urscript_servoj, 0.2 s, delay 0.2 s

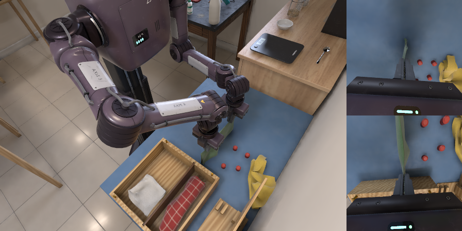R joints 82 18 -115 91 -63 -8 72, 431 -59 122, 0 -1 -100, 100 0 0, 2. L joints -1 -2 -13 101 -13 -101 -64, 432 116 123, 0 0 -100, 100 1 0, 2. Torso joints 866. Base. Camera 648 -397 901, -45 39 -80, 75 65 -10
servoj([1.4326, 0.3177, -2.0003, 1.5834, -1.1042, -0.1438, 1.2595]) # right
rq_move(251) # right
servoj([-0.0183, -0.0368, -0.2262, 1.7653, -0.2220, -1.7570, -1.1171]) # left
rq_move(251) # left
set_torso([0.866])
set_base([0.000, 0.000, 0.0000])

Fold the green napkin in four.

servoj([1.3811, 0.3355, -2.0381, 1.6808, -1.0495, -0.3051, 1.3211]) # right
rq_move(252) # right
servoj([-0.1412, 0.0536, -0.2911, 1.8439, -0.2172, -1.6250, -1.0487]) # left
rq_move(254) # left
set_base([0.000, 0.000, 0.0003])
